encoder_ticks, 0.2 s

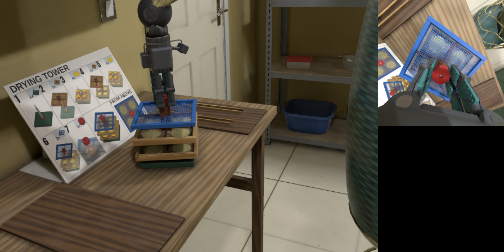R joints 143 -6 20 105 -12 -39 156, 699 0 184, 0 0 -100, -80 60 0, 34. Torso joints 649. Camera 0 714 560, 59 -68 -43, -78 -63 -7
3673,1982,2279,3242,1911,1607,3823,34,649

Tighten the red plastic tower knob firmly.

3676,1976,2278,3241,1917,1605,3837,25,649
